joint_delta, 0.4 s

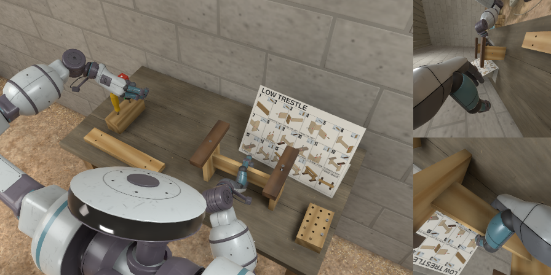R joints 41 10 -42 125 156 77 38, 676 20 99, 98 8 17, 17 2 -99, 25, tips 22 29 150, 30 81 152, 7 66 151. L joints 82 92 -51 99 148 -59 -132, 662 508 279, 74 -24 -62, 27 96 -5, 57, tips 21 -19 153, 29 -96 154, 6 -97 154. Torso joints 407. Base. Camera -73 -300 1222, 53 36 -77, 51 -86 -4

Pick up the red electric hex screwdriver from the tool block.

R501499499500500505497485t502543486i500483496m500491497 L498485527376461402513500t500500500i500500500m500500500 B500500500
